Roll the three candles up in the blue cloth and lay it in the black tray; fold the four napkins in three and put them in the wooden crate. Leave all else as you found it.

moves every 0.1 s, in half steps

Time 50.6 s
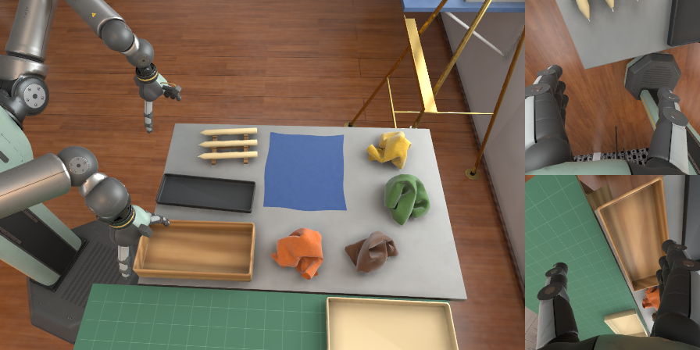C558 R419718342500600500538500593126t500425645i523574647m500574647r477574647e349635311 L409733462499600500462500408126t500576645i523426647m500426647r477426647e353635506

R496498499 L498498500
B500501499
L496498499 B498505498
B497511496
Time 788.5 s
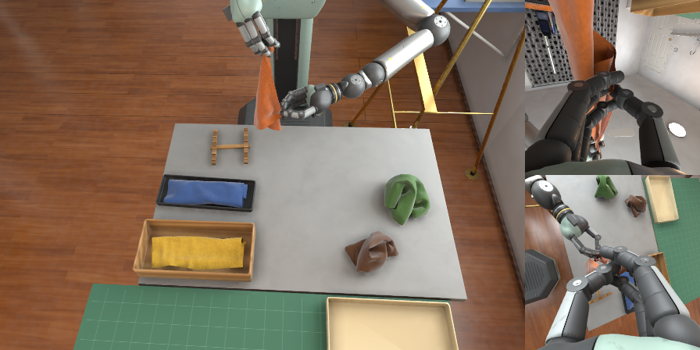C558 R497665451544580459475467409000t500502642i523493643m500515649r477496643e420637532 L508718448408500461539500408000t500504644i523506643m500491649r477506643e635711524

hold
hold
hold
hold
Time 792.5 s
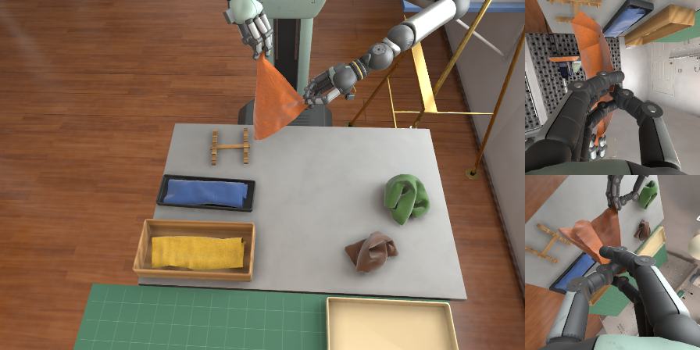C558 R493672458538584462569447451000t500503642i523493643m500515649r477496643e416631540 L527713454413535466530483406000t500504644i523506643m500491650r477506643e645692531

R494508506489474515500 L516492507499502488500
R497506508489472515500 L517490509499502486500
R497508508489472515500 L517488509499502486500
R497508508489472515500 L515488509499502488500
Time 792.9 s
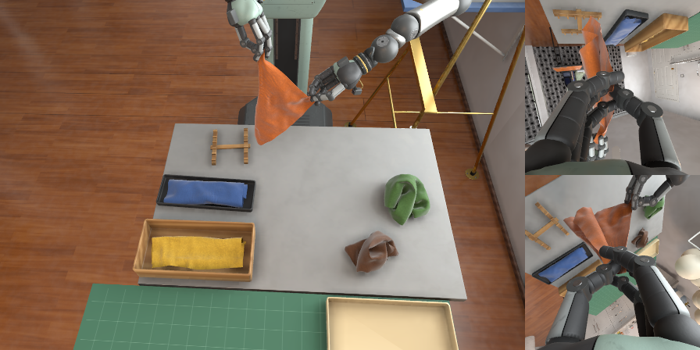C558 R492674459536585462583452472000t500503642i523493643m500515649r477496643e416630541 L531712455416543467527480406000t500504644i523506643m500491650r477506643e646689532

R499506508489474515500 L515490509499502488500
R499506508489472515500 L514488507499502488500
R499508508489472515500 L515488509499502488500
R498508506489474513500 L513490509499502488500
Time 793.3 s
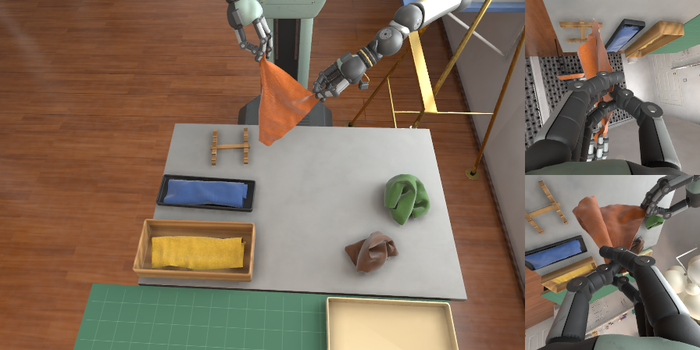C558 R492676460534586462591460491000t500503642i523493643m500515649r477496643e417629542 L534710456419549468524477406000t500504644i523506643m500491650r477506643e646685532

R498504504492484506500 L506492506497502492500
hold
hold
hold
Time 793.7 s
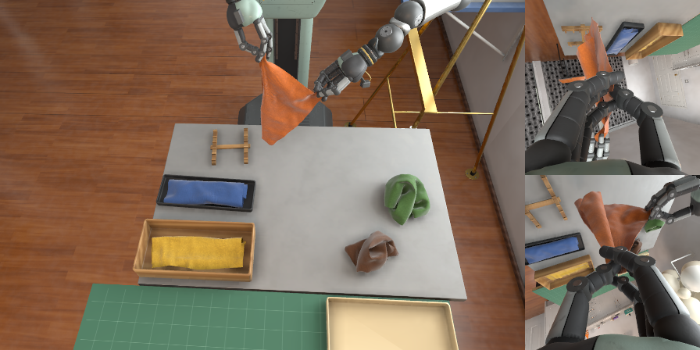C558 R492677460535586462593462499000t500503642i523493643m500515649r477496643e416629542 L535709457420551468522476406000t500504644i523506643m500491650r477506643e646684532

L500498502
hold
hold
R498504506496488506500 L504494504502502494500
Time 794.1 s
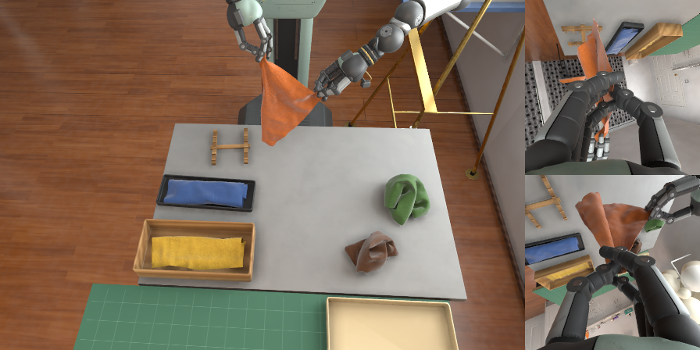C558 R492677460535586462593463500000t500503642i523493643m500515649r477496643e416629542 L536709457421552468522476406000t500504644i523506643m500491650r477506643e646684532

R501508508493476514500 L510490507501502488500
R501508508491472515500 L513486509499502488500
R501508508491472515500 L515486509499502488500
R499508508491472515500 L515488509499502488500
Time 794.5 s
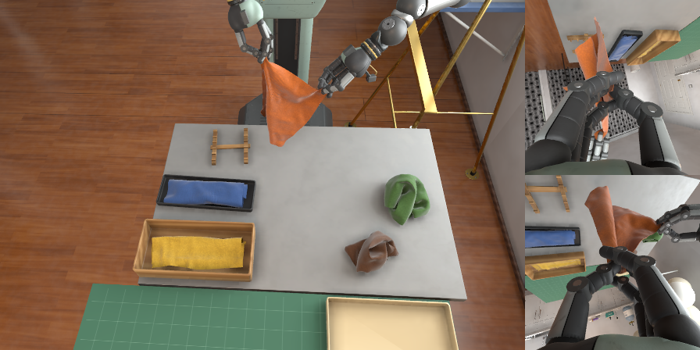C558 R492679461532587464594474522000t500503642i523493643m500515649r477496643e417628542 L539707458425559469518474405000t500504644i523506643m500491650r477506643e645681532

R500508506489472515500 L513488509499502488500e494478496
R500508506489472513500 L513488509499502488500e494478496
R501510508491472513500 L513486509499502486500e494478494
R501510508491472515500 L511488509499502486500
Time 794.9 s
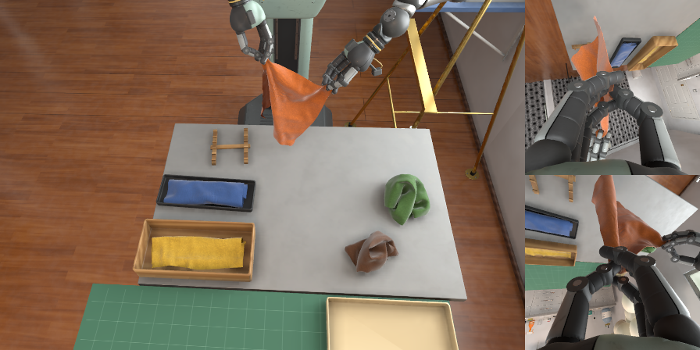C558 R493681462531588464589486543000t500503642i523493643m500515649r477496643e417627543 L542705459431565470514472405000t500504644i523506643m500491650r477506643e645676532

R503510508491470515500 L510488507499504488500
R503508508491470515500 L512488507499504488500
R503508508491472513500 L512486507499502488500
R503510508491472513500 L511486509499502488500
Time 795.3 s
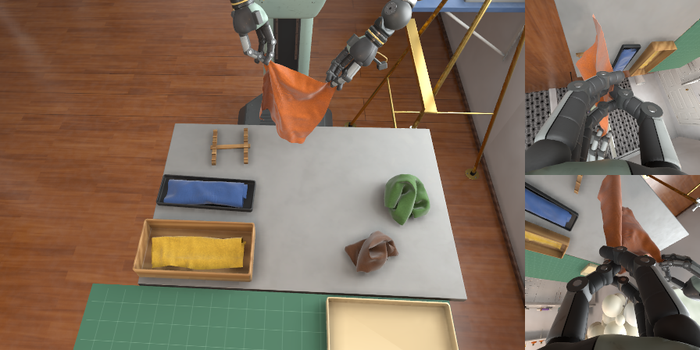C558 R494684463529589464579499562000t500503642i523493643m500515649r477496643e419626543 L545703460436571471510470405000t500504644i523506643m500491650r477506643e643673531

R503510508491472515500 L511486511497502486500
R503510508491470515500 L511486509497502486500
R505510508493470514500 L511486509499502488500
R505510508493472512500e512492503 L511488509499502488500
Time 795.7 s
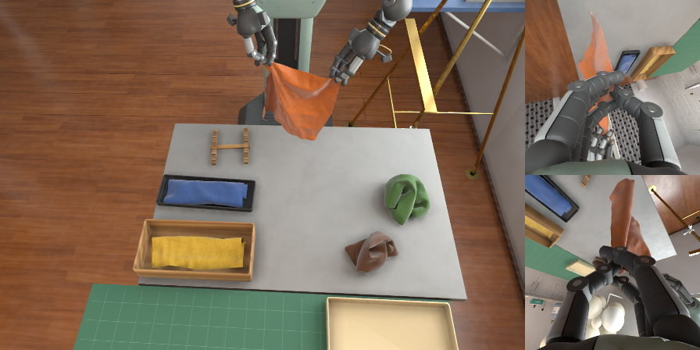C558 R495686464527590465563511577000t500503642i523493643m500515650r477496643e420625544 L548700462442576471505468405000t500504644i523506643m500491650r477506643e642669530

R505510508493472512500 L511486509499502488500
R505510510491470515500 L509486509499502486500e488470497
R505510510491470513500 L508486507499502486500e488468499
R505512510493470512500 L508486507499502488500e488472499
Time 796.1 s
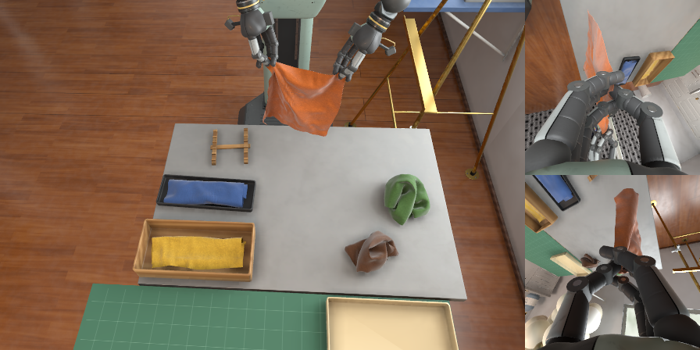C558 R496689466526590465542522588000t500503642i523493643m500515650r477496643e422623545 L551698463449581471501467406000t500504644i523506643m500491650r477506643e640663530

R505514508493472514500 L509486509499502488500e488472499
R508512507493472514500 L509484509499502488500e488470501
R509510509493470512500 L511486509499502488500e488470503
R507510510493472510500 L509488509499502488500e488472503
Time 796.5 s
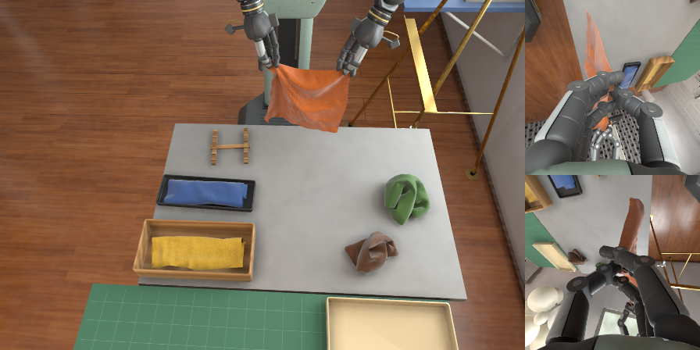C558 R498692467524591466520530593000t500503642i523493643m500515650r477496643e424622545 L553696465456585472496467406000t500504644i523506643m500491650r477506643e638657531

R505508508493476510500 L505486508497502490500e488476501
R502506506495482508500 L502490506497500492500e490478503
R502504506496488506500 L504494504500500494500e492482503
R500502504 L502494504500500496500
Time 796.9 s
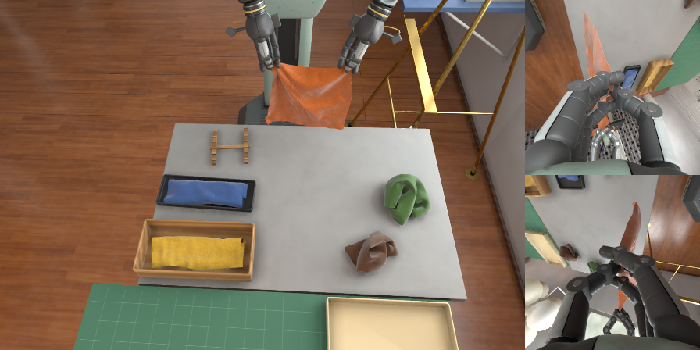C558 R499693468523591466506534594000t500503642i523493643m500515650r477496643e425621545 L554694466460587471494466406000t500504644i523506643m500491650r477506643e636653532

R500500502500498500500
hold
hold
hold
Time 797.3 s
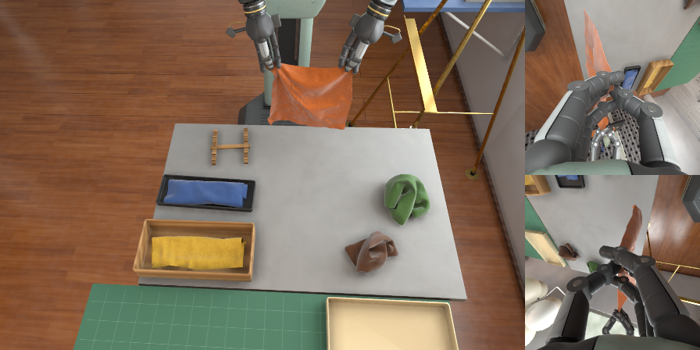C558 R499694468524591466506534594000t500503642i523493643m500515650r477496643e426621545 L554694466461587471494466406000t500504644i523506643m500491650r477506643e636652532

hold
hold
hold
hold
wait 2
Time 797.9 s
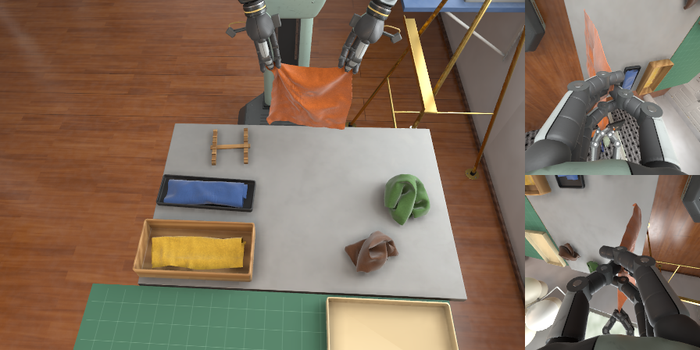C558 R499694468524591466506534594000t500503642i523493643m500515650r477496643e425621545 L554694466461587471494466406000t500504644i523506643m500491650r477506643e636652532

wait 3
R497500510500500502500 L499502510502500500500
R497502520502500502500 L501504520e505494510
R498504530504500502500 L504506532504500500500e509490519
R496508536506502504500 L505508542506500500500e512490523
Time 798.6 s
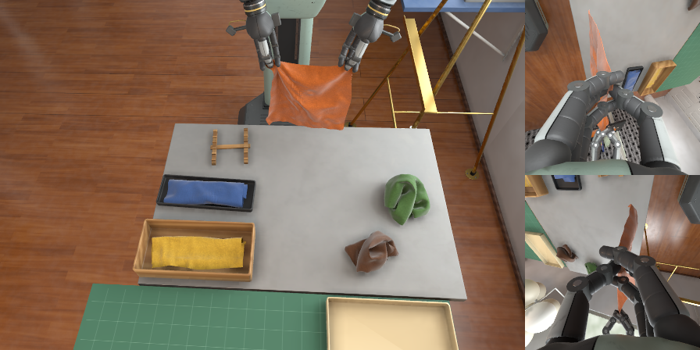C558 R499694471522592467506532595000t500503642i523493643m500515650r477496643e425621546 L555695469461588473494468405000t500504644i523506643m500491650r477506643e638651535

R497510542508502505500 L505512548508500499500e514492525
R497514544510500505500 L507516548508500499500e514492525
R497520542510500503500 L505522546508500499500e514496523
R499528540508502501500 L503530542508502499500e513506515
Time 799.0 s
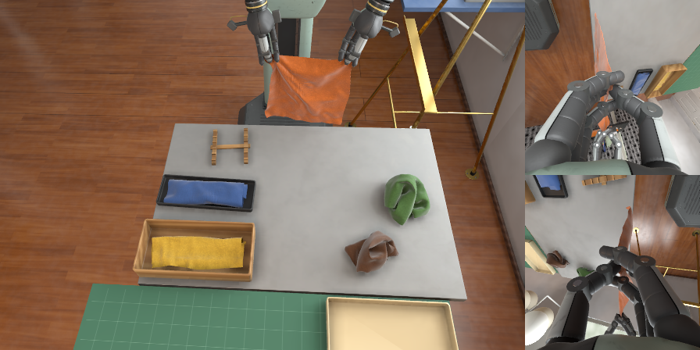C558 R498698480519594473506526596000t500503642i523493643m500515650r477496643e424620547 L556699479461590478494474404000t500504644i523506643m500491650r477506643e641650541

R498536538508500499500 L500534538508502499500e513514509
R500538534508500499500 L500538536508500499500
R500540530506500500500 L500542532508500499500
R500544528506500500500 L502544528506500500500
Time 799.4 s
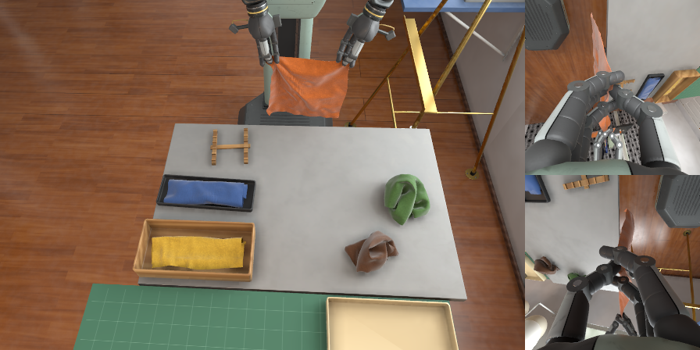C558 R499706487519596478506521598000t500503642i523493643m500515650r477496643e422623546 L557708487462591483494479402000t500504644i523506643m500491650r477506643e644654542

R499548520 L499546518502500496500
R499550510500500500500 L499548508500498494500
R498550500e501514478 L496550500497498492500
R498550494498500500500e504514476 L498550494497498490500
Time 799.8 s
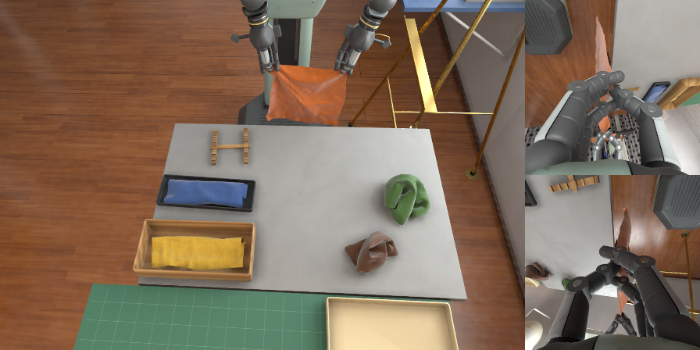C558 R499717490519596480506520598000t500503642i523493643m500515650r477496643e422626541 L557719489465592483494480402000t500504644i523506643m500491650r477506643e645657541

R497544484496500500500e506516476 L497544484496500494500
R496542476494500500500e506518474 L496540476494500498500
R496538468492500501500e508520473 L498538468494500498500
R496536464494500500500e508520473 L498536464494500498500
